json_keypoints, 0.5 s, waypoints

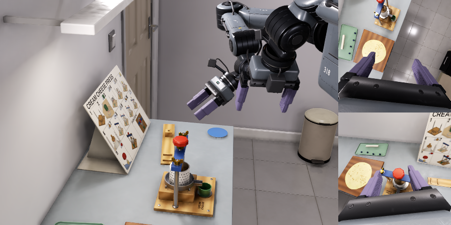R 450 -179 325, 78 10 -62, 12 -99 -1, 66. L 379 173 503, 1 -35 -94, -99 9 -4, 94. Base. Camera 729 1018 907, -14 -89 -44, -99 15 3
{"right": {"points": [356.7, -190.1, 399.2, 445.0, -135.9, 324.8, 455.0, -221.3, 324.2]}, "left": {"points": [377.6, 215.0, 615.7, 321.9, 177.9, 500.9, 435.3, 167.3, 506.0]}, "base": [0.0, 0.0, 0.000]}

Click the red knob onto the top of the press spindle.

{"right": {"points": [353.2, -191.2, 407.9, 441.5, -137.9, 332.9, 450.9, -223.4, 332.6]}, "left": {"points": [377.5, 215.0, 615.2, 321.9, 177.9, 500.4, 435.3, 167.3, 505.5]}, "base": [0.2, -0.1, 0.000]}
